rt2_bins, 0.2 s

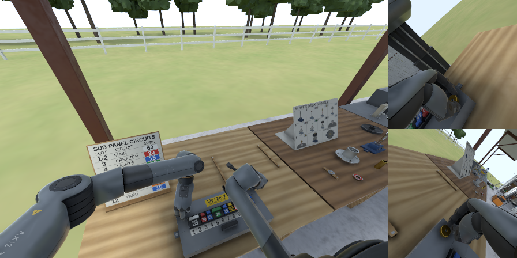R 395 -399 75, 0 -1 -100, 23 -97 1, 0, tips 13 51 118, 24 55 125, 6 55 123, -14 43 56. L 400 -57 71, 0 0 -100, 93 -36 0, 15, tips 18 -31 123, 25 -62 124, 6 -63 124, -14 -42 56. Base. Camera 131 -29 707, 76 -24 -61, -30 -95 0

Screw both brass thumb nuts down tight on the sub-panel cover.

0 128 128 128 128 128 128 255 128 129 128 128 128 128 128 128 128 128 128 128 129 128 128 129 126 99 255 127 128 128 128 128 128 128 128 128 128 128 128 128 128 128
